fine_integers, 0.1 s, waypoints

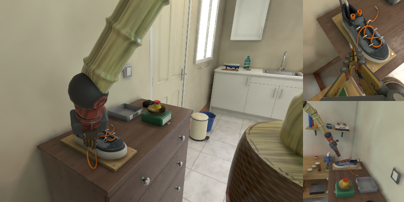R 655 -50 114, 36 -46 -81, -80 -60 -3, 2. Base. Camera 354 389 440, 18 -92 -33, -98 -20 1
65507,-4969,11404,24699,-12577,8135,231,0,0,0

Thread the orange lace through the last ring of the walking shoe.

65129,-5640,11372,23657,-12163,9653,0,-21,5,2
